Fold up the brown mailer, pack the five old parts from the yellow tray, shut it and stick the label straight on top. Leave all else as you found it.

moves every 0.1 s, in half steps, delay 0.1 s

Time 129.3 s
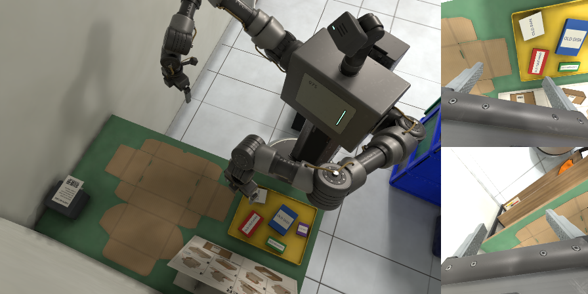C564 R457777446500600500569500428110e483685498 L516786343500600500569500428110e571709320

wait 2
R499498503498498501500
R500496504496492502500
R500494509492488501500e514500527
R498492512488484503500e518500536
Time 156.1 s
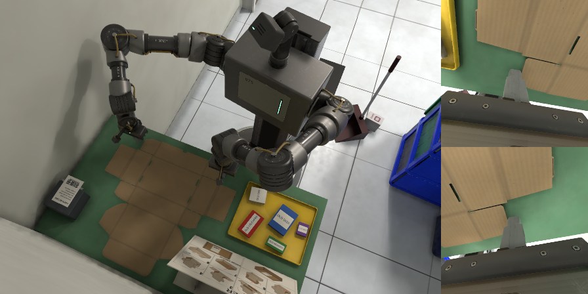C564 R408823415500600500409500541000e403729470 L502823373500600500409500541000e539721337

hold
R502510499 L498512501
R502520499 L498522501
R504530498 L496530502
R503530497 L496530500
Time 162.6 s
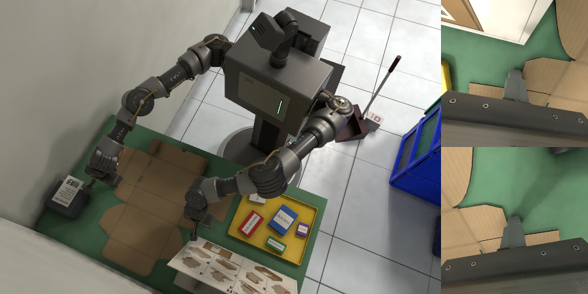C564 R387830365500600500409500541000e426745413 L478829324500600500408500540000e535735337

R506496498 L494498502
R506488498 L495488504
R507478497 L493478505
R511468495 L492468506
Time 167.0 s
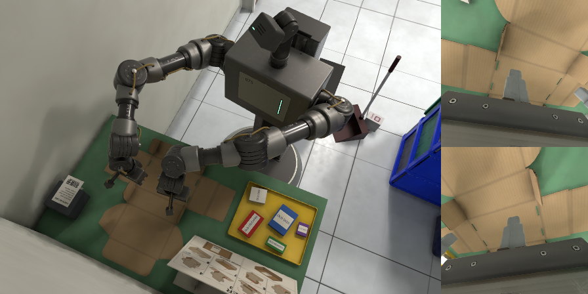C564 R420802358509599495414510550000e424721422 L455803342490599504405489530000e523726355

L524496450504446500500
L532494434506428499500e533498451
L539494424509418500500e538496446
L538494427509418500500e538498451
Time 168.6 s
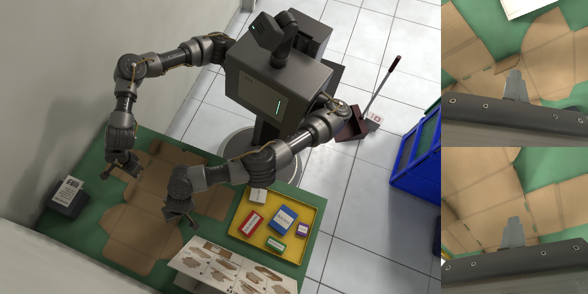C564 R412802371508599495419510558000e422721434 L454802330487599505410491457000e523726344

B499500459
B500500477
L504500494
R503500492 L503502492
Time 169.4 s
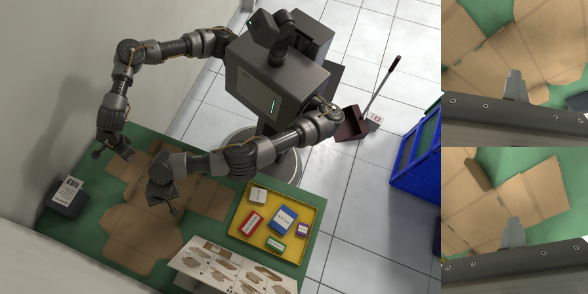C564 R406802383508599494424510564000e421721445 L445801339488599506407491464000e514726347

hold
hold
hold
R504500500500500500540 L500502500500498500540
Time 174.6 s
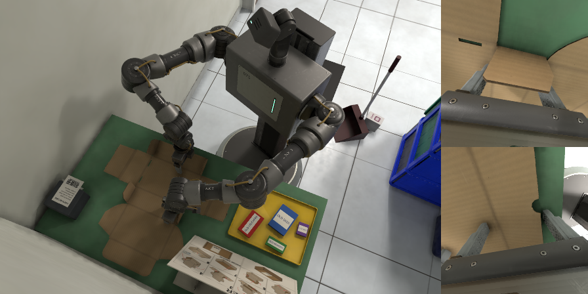C564 R461829391499600496541504591100e423735435 L449828336479597509460500408082e523749331

hold
hold
R490494487500500496500
R483486477499498494500
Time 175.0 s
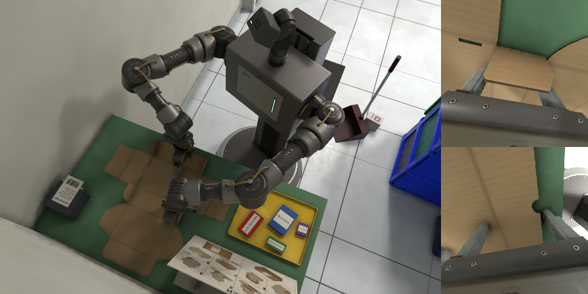C564 R460828391499600496541504591100e423735435 L449828336478597509460500408082e523749331

R482470473498498490500
R484460474496500486500
R479456461495500485500
R474456450498500486500
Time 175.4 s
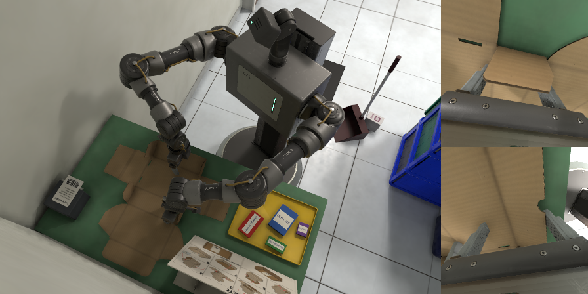C564 R458820386508600495540502591101e422732438 L449828336478597509461500408082e523749331

R468460437497500488500
R467474434498500490500
R473508448
R482542469
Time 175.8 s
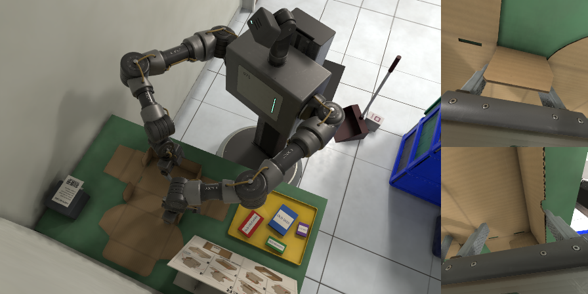C564 R453815375515599494541499591101e424731435 L449828336478597509461500408082e523749331

R490564487e503532486
R495566493
R496558495
R496546495 L501526502
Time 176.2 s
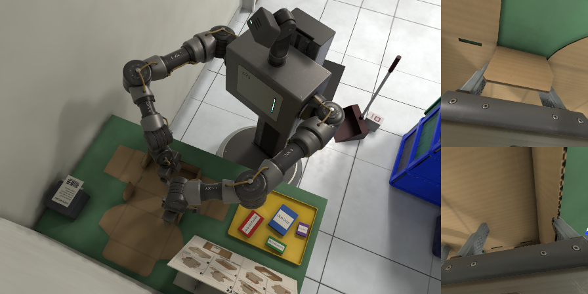C564 R452827374515599494540499592101e425737432 L449828336478597509461500408082e523749331

R497530497 L503514501498504496500
L504496500497502493500
L509470496495502489500
L513444490495502489500e494438511
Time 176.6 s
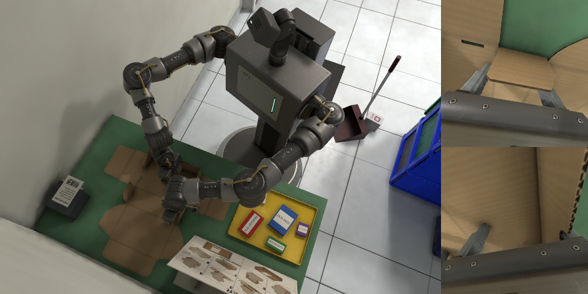C564 R452829373514599492540502591100e424739433 L450826336482598508460500408082e521747333

L527446482494502487500e505432502
L541468478494500487500e513444494
L542488477495500489500
L534498479497500493500
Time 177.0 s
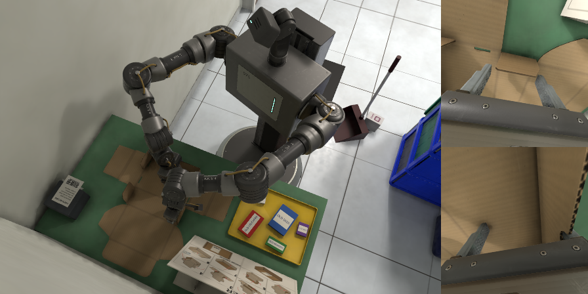C564 R452829373514599492540502591101e424739433 L457818333490599504460500408082e524736332

L519502488
hold
hold
hold
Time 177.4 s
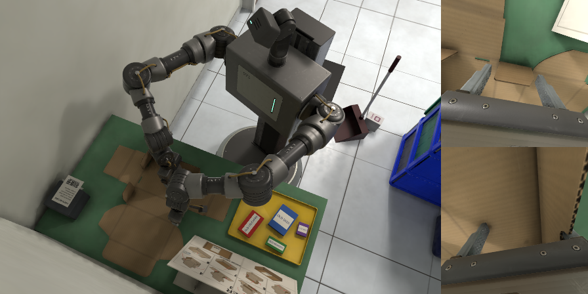C564 R452829373514599492540502591100e424739433 L460818331491600503460500408082e525735331

hold
hold
L496504495
L496506495
hold
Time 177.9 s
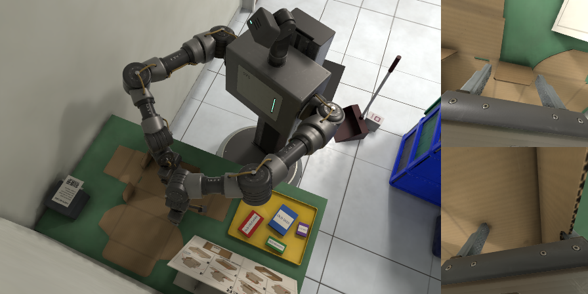C564 R452829373514599492540502591100e424739433 L459818331491600503460500408082e525736331

hold
hold
L502502504
L505500511
L506494513
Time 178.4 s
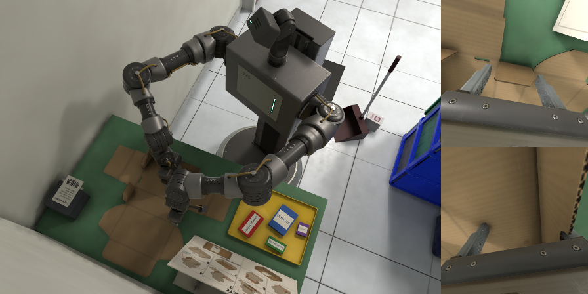C564 R452829373514599492540502591100e424739433 L460818332491600503460500408082e525736330

L506486513e503478501
L507482521e505470502
L509478526e507466501
L515478535e510472498
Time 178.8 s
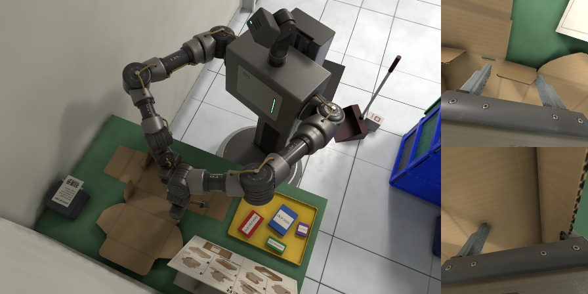C564 R452829373514599492540502591100e424739433 L461814335491600502460498408083e527730330

L518482542
L522484551
L524490559505500496500e508482499
L527498562508500494500e504476505
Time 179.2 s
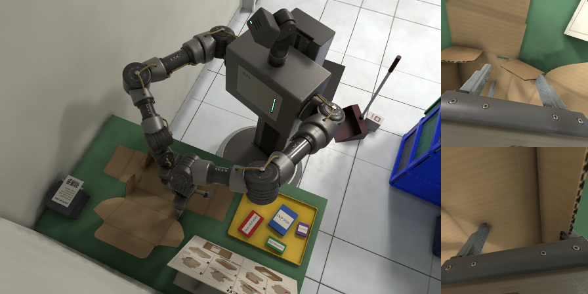C564 R452829373513599492540502591100e424739433 L465809344490600501461497408083e529725329

L528506564512502493500
L527516562
L523526553
L515532535502500499500
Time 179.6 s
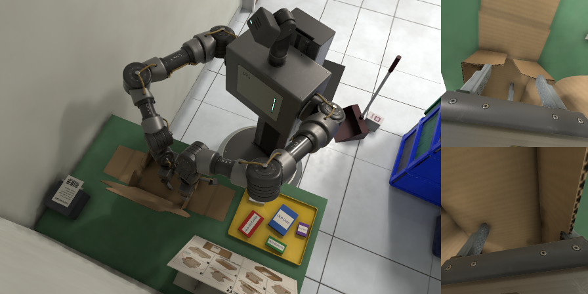C564 R452829373513599492540502591100e424739433 L470809356492600505460501408082e530723330

L506532519498500501500
L501528506
hold
hold
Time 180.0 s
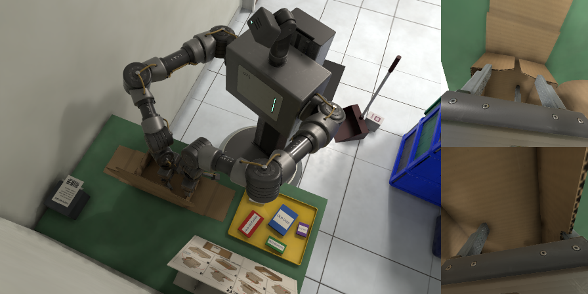C564 R452829373513599492540502591100e424739433 L471810358491600503461499408081e530724330

R498498501 L500524500501500497492
R498478501
R496442500
R493412503502498499500 L500524500
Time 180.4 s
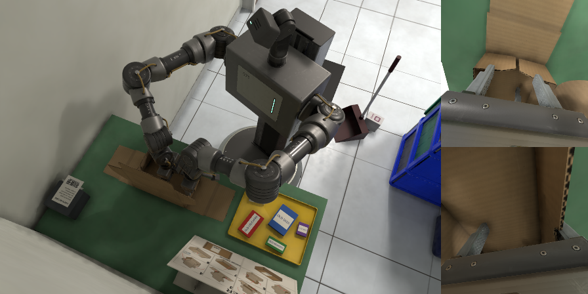C564 R451824373514599493540501591100e424736434 L471811358491600503461500408072e530724330

R482406508
R469422514503498501500 L500526500
R460448513503500501500
R462474512
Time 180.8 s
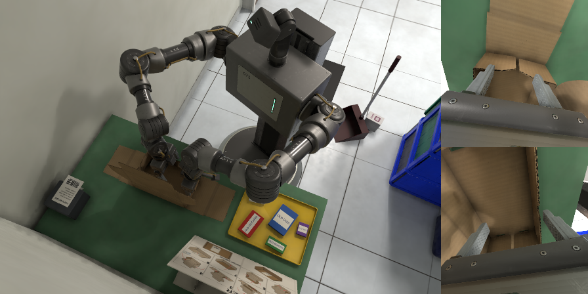C564 R447807376513599494539501592100e424725438 L471811358491600504461500408072e529725330

R475494507
R488500503
hold
hold
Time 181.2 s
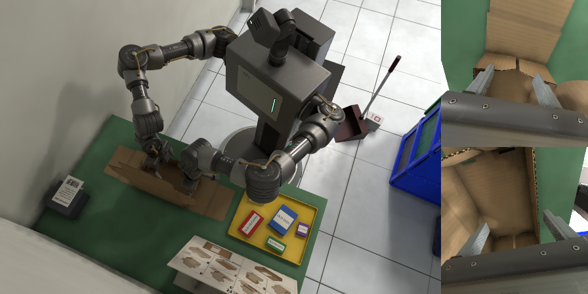C564 R444806377513599494540500592100e423724440 L471811358491600504461500408072e529724330

hold
R478502505501494502460
R455502513500486504460e497488512
R425500524500474504460e491482526
R402500532498466505460
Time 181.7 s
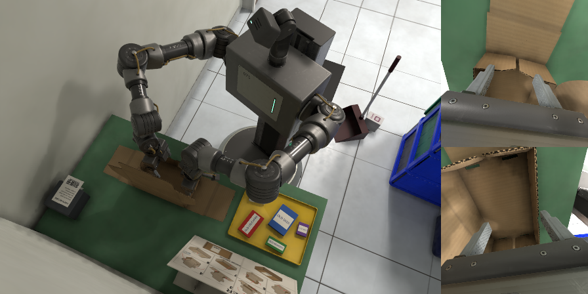C564 R438806379512599495533501594078e422722442 L471811358491600504461500408072e529724330

R389500535499460507460
R387504536499454507460
R391508534500442509460
R395512530498432510500
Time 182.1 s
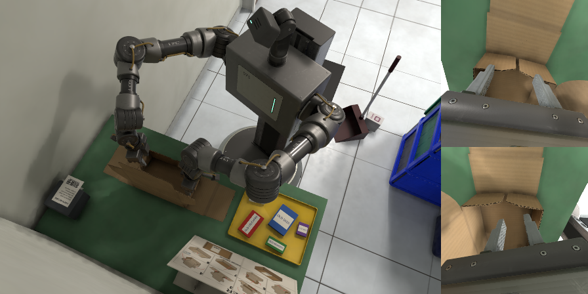C564 R416806386509600497504503600020e420721447 L471811358491600504461500408072e529724330

R402514525498426510500
R407516523500424509500e501510493
R411516521500424509500e499520487
R409522522501424508500e498530486
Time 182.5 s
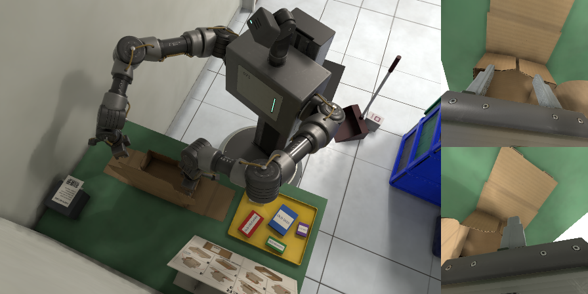C564 R397808391504600499454503589000e420722446 L471811358491600504461500408072e530725330

R408536520501424506500e497548477
R412556519502428506500e499568468
R424574516502438504500e503582462
R441582510501452502500e507584462
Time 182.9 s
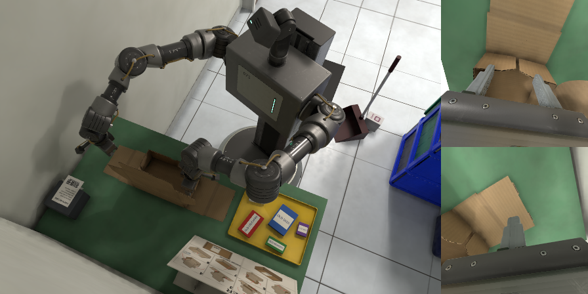C564 R380816395501600500417500555000e420734440 L471811358491600504461500408072e529724330

R467574504500472500500e503570472
R490558498e502546488
R506536493501498502500
R511516491
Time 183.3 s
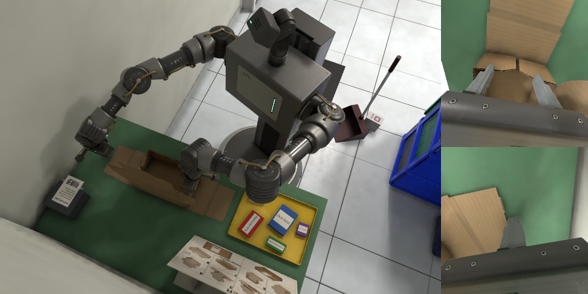C564 R374829396501600500408500540000e421745436 L471811358491600504461500408072e529724330

R509502492
R506498493
R506492493
R506484493
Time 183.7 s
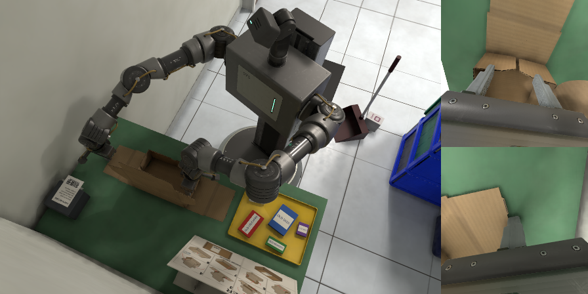C564 R376829396499600500408499540000e421743437 L471811358491600504461500408072e529724330

R508478492
R511472491
R517466488
R524462485
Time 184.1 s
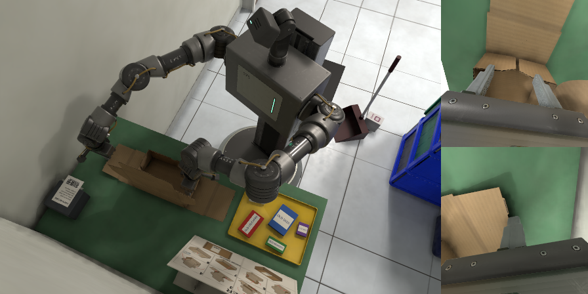C564 R376824395499600500408499540000e421739438 L471811358491600504460500408072e529724330

R531464482
R531472482
R508492492
R479518507
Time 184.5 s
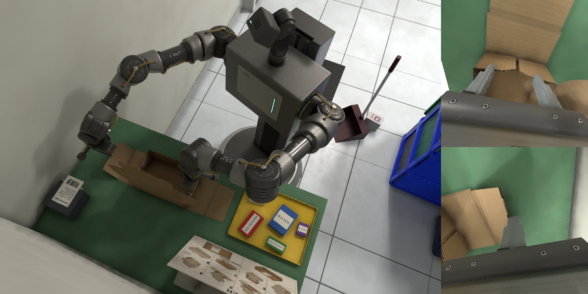C564 R381816394498600501408498540000e421733439 L471811358491600504460500408072e529725330

R464544513
R468560512
R481560506
R489550500
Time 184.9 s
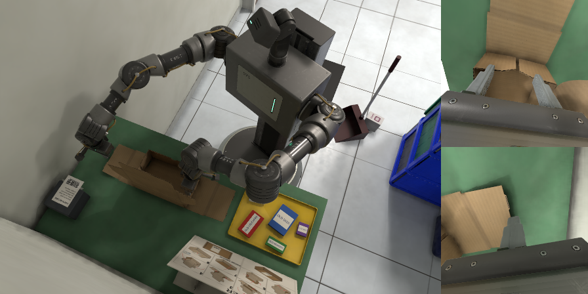C564 R375824396500600500408500540000e421742437 L471811358491600504461500408072e530725330

R495530498
hold
hold
hold
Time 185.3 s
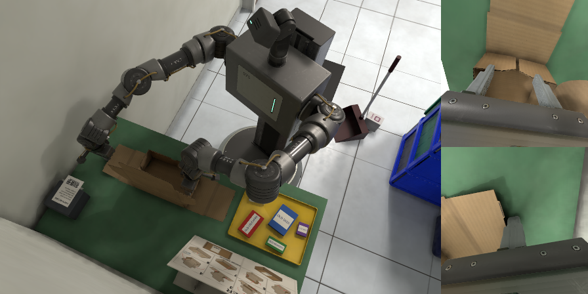C564 R374829396500600500408500540000e421745436 L471811358491600504461500408072e530725330

hold
hold
R504502494
R511500491
R514490492499500498500
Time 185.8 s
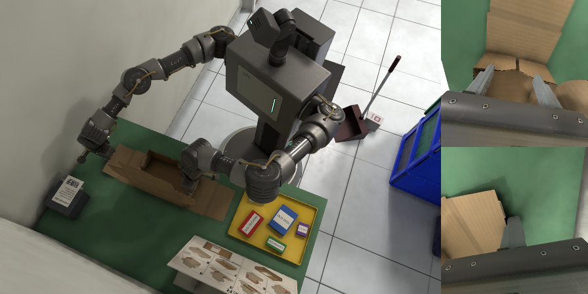C564 R376829395500600500408500540000e421744437 L471811358491600504461500408072e529725330

R512478493498500496500
R516466491491498489500
R521458489483498481500
R532456484477498473500
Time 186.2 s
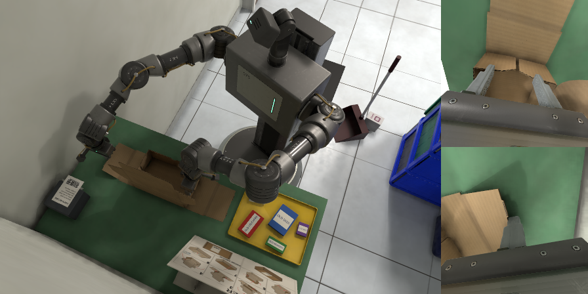C564 R378822394506600494408508539000e419739441 L471811358491600504461500408072e529724330

R541462480474498470500
R551484476475498472500
R552510475479496476500
R547534477483496486500
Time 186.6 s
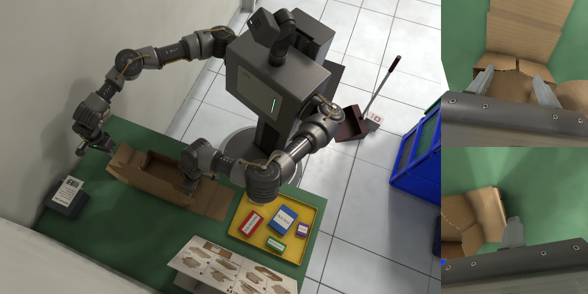C564 R387818391523595478411530535000e414738450 L471811358491600504461500408072e529725330

R535538480487498495500
R498504494500500500505 L498502496500500500500
R500504496
hold
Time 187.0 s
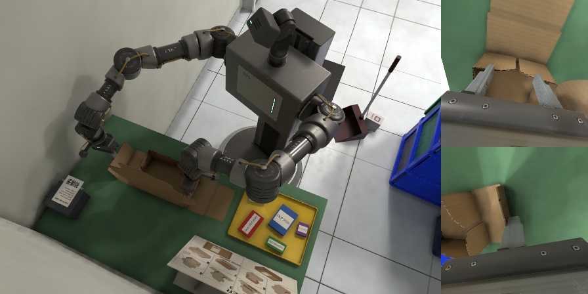C564 R388819390525594477412532534000e414739452 L471810358491600504460500408073e530724330

hold
hold
L503508501499500498500
L507508501
L507514501
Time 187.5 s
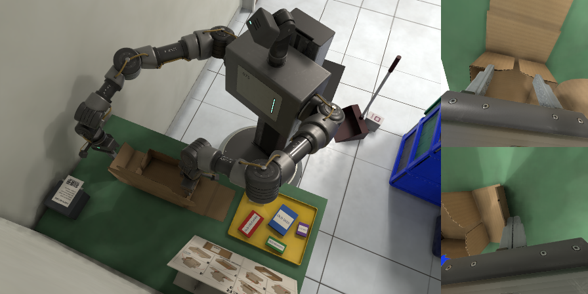C564 R389819390525594477412532534000e414738452 L471810358491600504461500408073e530724330

L505522502499502498500
L503528501
L503534501
hold
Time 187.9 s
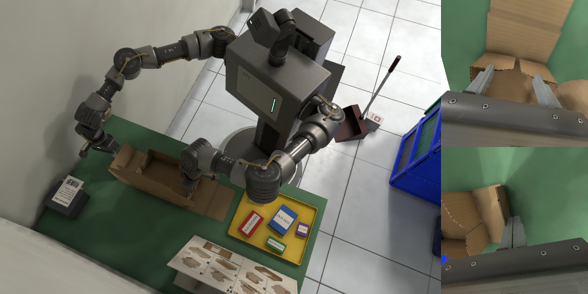C564 R389818390525594477412532534000e414739451 L471810358491600504460500408072e530724329

L503534501
hold
hold
L503534501498500496493
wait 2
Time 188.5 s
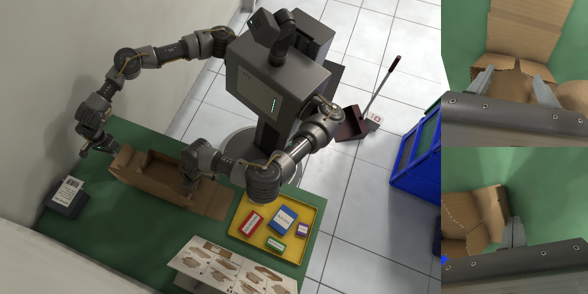C564 R389818390525594477412532534000e414739451 L471811358492600504460501408065e529725330

L503532501
hold
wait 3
R508496494
R517492493499500498500
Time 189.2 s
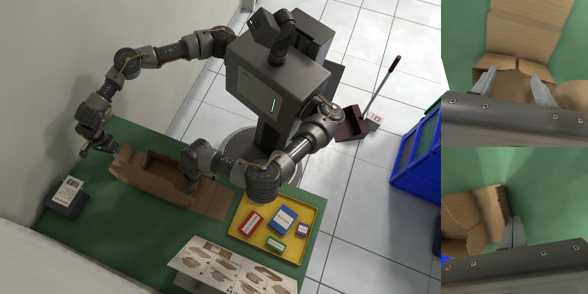C564 R389818390525594477412532534000e414738452 L471811358492600504460501408063e529725330

R520502491497500497500
R520518491495500498500
R513536494
R504540498496500500500
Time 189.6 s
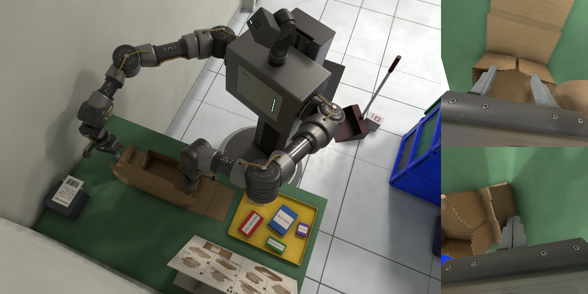C564 R393820389526593474412533533000e412740455 L471811358492600504460501408063e529725330

R507514495491500504500
R515478489485500506500
R525454487483498507500
R532448484482498508500
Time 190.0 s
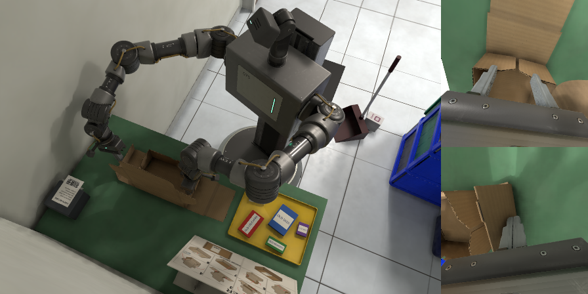C564 R396818388522592467411533531000e409740464 L471811358492600504460501408063e529725330

R534456483483500505500
R528468484486500504500
R517484488
hold
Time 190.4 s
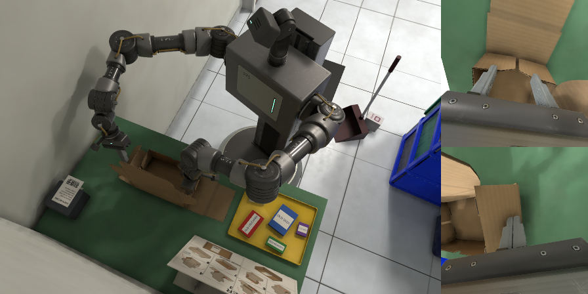C564 R401811385519589458409532528000e408739472 L471811358492600504460501408063e529725330

hold
hold
R488508503497498497540
R483510505495498493540
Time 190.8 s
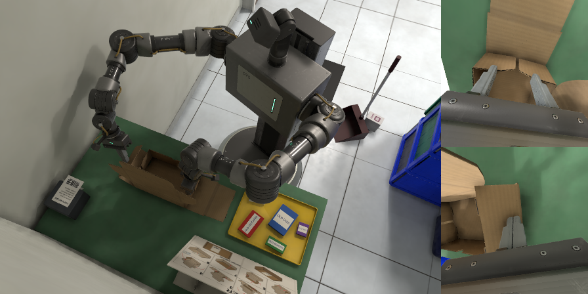C564 R401811385519589458409533527000e408739473 L471811358492600504460501408063e529725330

R496508500491494484540
R521502489489492479540
R545500478489490479540
R560498472492492482532
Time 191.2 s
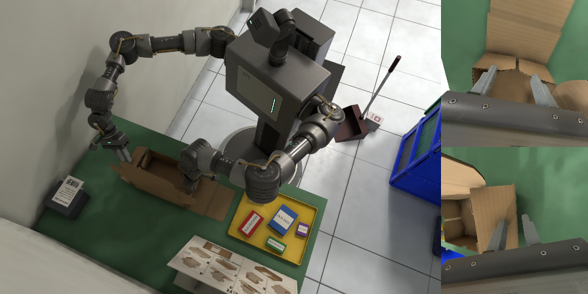C564 R404810384532582453413545520043e407742474 L471811358492600504460501408063e529725330

R568500470499498494500
R567504469505504507500
R558510473512510528500
R544516476517516545500
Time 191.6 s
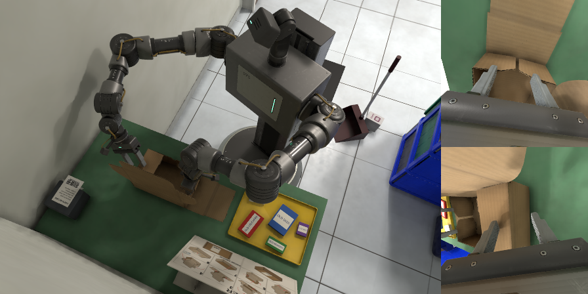C564 R417810378527584454412541523061e408743471 L471811358492600504460501408063e529725330

R528532484522522556500
R509544492522524556500
R498550496516518541500e521486432
R493544499509508525500e513498459
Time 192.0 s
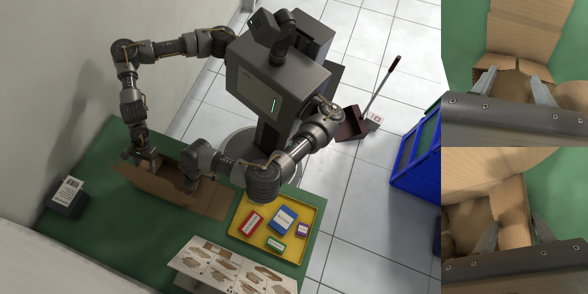C564 R421817376490593464408505538061e411738458 L471811358492600504460501408063e529725330

R494530501e505510481
R496514500502502504497e501506493
hold
R497504499500500500509
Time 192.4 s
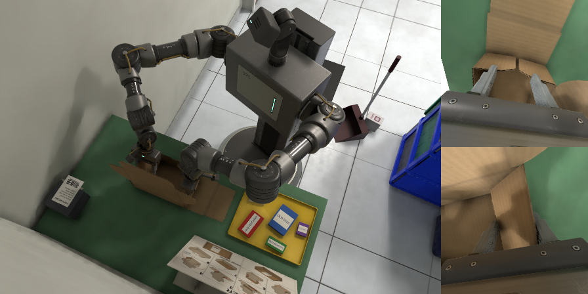C564 R421821377485592465408500540061e412739456 L471811358492600504460501408063e529725330

R497502499502500499490
hold
hold
R500502496500500500509
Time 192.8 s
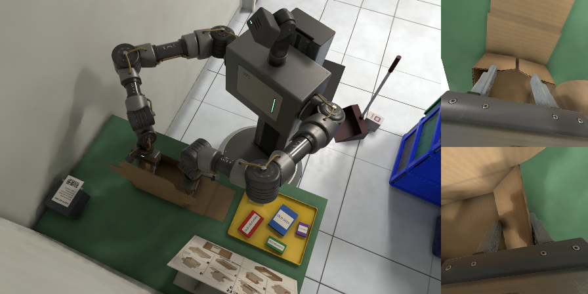C564 R420821377485593466408500540051e412739456 L471811358492600504460501408063e529725330

hold
hold
hold
R481506506502504506490
R466508513506506513490
